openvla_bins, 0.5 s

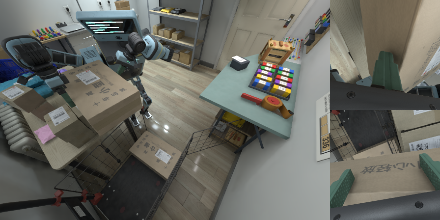R -462 -48 560, 10 76 65, -71 -40 58, 104. L -275 -216 689, -64 59 49, -65 -6 -76, 0. Base. Camera 1490, -2 -64 -77

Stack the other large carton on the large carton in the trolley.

128 128 128 128 128 128 241 128 128 128 128 128 128 0 132 129 129
